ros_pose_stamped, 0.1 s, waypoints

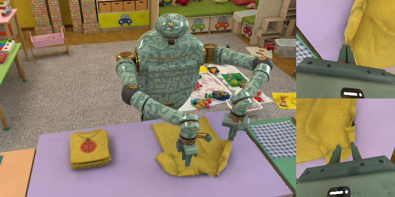R 654 -79 804, 0 0 -100, 100 0 0, 30. L 582 173 823, -2 -4 -100, -55 -83 4, 3. Base. Camera 1423 -425 1683, -81 19 -55, 23 97 -1
right_pose: {position: {x: 0.6536, y: -0.0792, z: 0.8041}, orientation: {x: -0.709, y: -0.706, z: -0.001, w: 0.002}}
right_gripper: {position: 0.0303}
left_pose: {position: {x: 0.5819, y: 0.1726, z: 0.8234}, orientation: {x: 0.957, y: -0.290, z: -0.006, w: 0.021}}
left_gripper: {position: 0.0027}
base: {forward: 0.0000, left: 0.0000, turn_left: 0.000}

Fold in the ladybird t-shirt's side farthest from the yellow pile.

right_pose: {position: {x: 0.6540, y: -0.0798, z: 0.8039}, orientation: {x: -0.710, y: -0.705, z: -0.001, w: 0.002}}
left_pose: {position: {x: 0.5950, y: 0.1997, z: 0.8108}, orientation: {x: 0.926, y: -0.371, z: -0.029, w: 0.064}}
left_gripper: {position: 0.0000}
base: {forward: 0.0003, left: 0.0000, turn_left: 0.000}
